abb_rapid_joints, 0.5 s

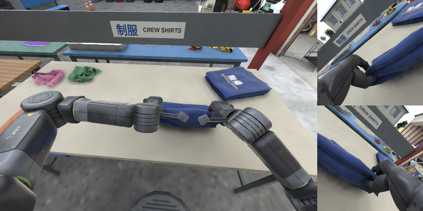R joints 32 38 -31 136 18 -96 46, 443 -188 921, 22 0 -97, 97 0 22, 2, tips 16 39 124, 22 57 126, 1 54 125, -12 50 122, -28 51 110. L joints 79 28 -87 125 27 -98 91, 449 42 921, 22 0 -97, -97 0 -22, 3, tips 17 -36 124, 21 -55 126, 9 -54 126, -11 -48 121, -27 -50 109. Torso joints 266. Base. Head 5 44. Camera 105 6 1354, 67 6 -74, 9 -100 -1
T_ROB_R: MoveAbsJ [31.7,38.0,-30.5,135.7,17.6,-95.7,46.3], vmax, fine, tool0;
T_ROB_R: g_MoveTo 2.0;
T_ROB_R: Set_thumb [16.1,39.0,123.8];
T_ROB_R: Set_index [21.5,57.4,125.8];
T_ROB_R: Set_middle [0.6,54.5,125.5];
T_ROB_R: Set_ring [-12.5,49.7,121.9];
T_ROB_R: Set_little [-27.8,50.8,109.5];
T_ROB_L: MoveAbsJ [79.2,28.0,-87.0,125.4,27.3,-98.0,91.0], vmax, fine, tool0;
T_ROB_L: g_MoveTo 3.2;
T_ROB_L: Set_thumb [17.1,-36.4,123.8];
T_ROB_L: Set_index [20.7,-55.4,125.6];
T_ROB_L: Set_middle [8.7,-53.8,125.8];
T_ROB_L: Set_ring [-11.5,-47.8,121.4];
T_ROB_L: Set_little [-27.5,-50.0,108.7];
Set_torso [265.8];
Set_base [0.0,0.0,0.0];
Set_head [4.9,43.9];

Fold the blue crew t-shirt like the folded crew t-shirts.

T_ROB_R: MoveAbsJ [39.7,35.6,-29.6,131.0,18.2,-94.8,43.2], vmax, fine, tool0;
T_ROB_R: g_MoveTo 0.0;
T_ROB_R: Set_thumb [22.2,81.7,97.8];
T_ROB_R: Set_index [19.0,31.8,113.4];
T_ROB_R: Set_middle [4.5,40.6,118.5];
T_ROB_R: Set_ring [-13.0,49.1,122.0];
T_ROB_R: Set_little [-27.7,51.2,109.5];
T_ROB_L: MoveAbsJ [83.6,28.0,-83.8,121.1,27.6,-95.2,86.6], vmax, fine, tool0;
T_ROB_L: g_MoveTo 0.0;
T_ROB_L: Set_thumb [21.4,-79.6,98.6];
T_ROB_L: Set_index [19.5,-29.9,112.5];
T_ROB_L: Set_middle [5.0,-40.4,118.8];
T_ROB_L: Set_ring [-10.9,-43.5,119.3];
T_ROB_L: Set_little [-27.4,-49.9,108.7];
Set_base [-0.1,0.2,0.0];
